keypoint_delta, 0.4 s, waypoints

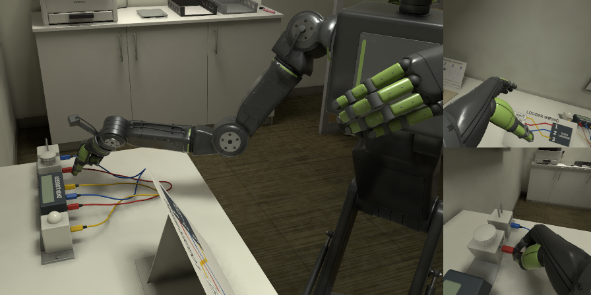R -401 683 1201, -52 84 -15, -25 2 97, 0, tips 13 45 122, 17 52 126, 6 45 63, -10 43 56, -22 42 51. L 188 225 591, -66 64 39, 62 17 77, 96, tips 15 12 123, 21 -106 124, 4 -106 125, -13 -107 122, -28 -104 102. Base. Camera 719, 1 45 89, 100 -2 0

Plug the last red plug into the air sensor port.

R500500499500500501500500501t503494501i501500498m500499505r500498504l500499502 L498501499 B500500501
